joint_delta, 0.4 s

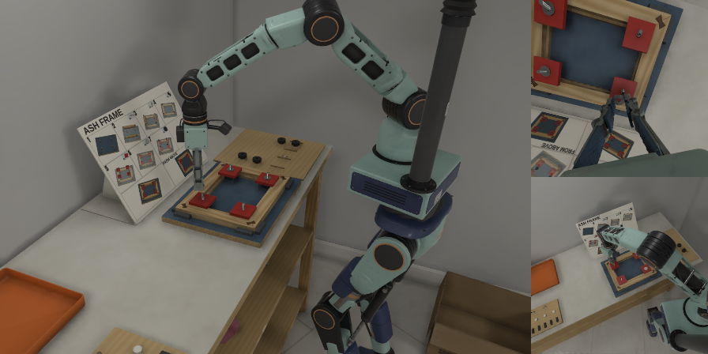R joints -57 45 -22 83 18 55 -15, 447 390 96, 0 -1 -100, -72 70 -1, 22. Torso joints 402. Base. Camera -371 1191 772, 51 -70 -50, -80 -61 4

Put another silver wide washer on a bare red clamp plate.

R495519505480506494511496 T499 B500500500
